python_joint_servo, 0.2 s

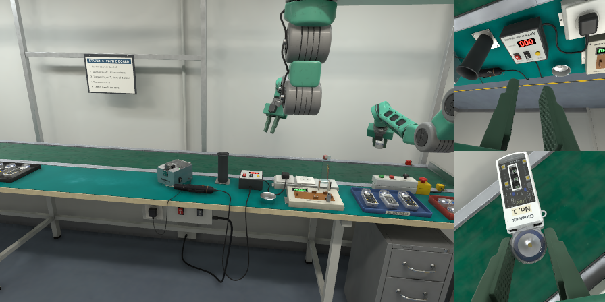R joints -12 8 19 70 137 79 13, 634 -180 169, 56 -21 -80, -35 -94 0, 36. L joints 8 2 78 12 95 155 -106, 435 367 244, -45 23 -87, -45 -89 0, 26. Torso joints 413. Base. Camera -948 250 599, 93 21 -31, 23 -97 2
right.servo_j([-0.211, 0.147, 0.334, 1.226, 2.396, 1.385, 0.220])
right.gripper.move(0.036)
left.servo_j([0.141, 0.030, 1.360, 0.205, 1.659, 2.712, -1.842])
left.gripper.move(0.026)
torso.move(0.413)
base.move(0.000, 0.000, 0.000)

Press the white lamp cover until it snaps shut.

right.servo_j([-0.212, 0.147, 0.334, 1.226, 2.395, 1.384, 0.221])
right.gripper.move(0.000)
left.servo_j([0.142, 0.033, 1.358, 0.204, 1.659, 2.712, -1.842])
base.move(0.009, -0.040, 0.003)
